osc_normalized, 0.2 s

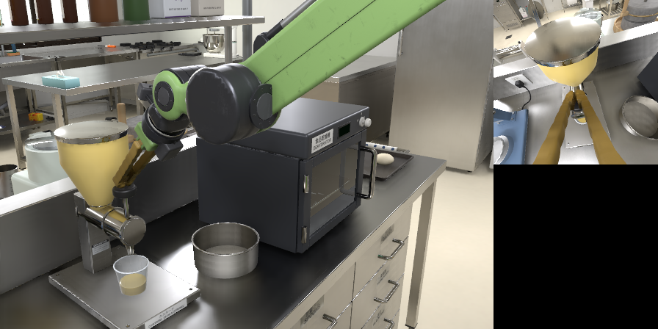R 485 -538 264, 46 -55 -70, -77 -64 0, 0. Camera 389 304 577, -14 -93 -33, -99 15 0

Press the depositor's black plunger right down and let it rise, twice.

[-0.026, 0.032, 0.154, 0.003, -0.004, 0.000, 0.69]
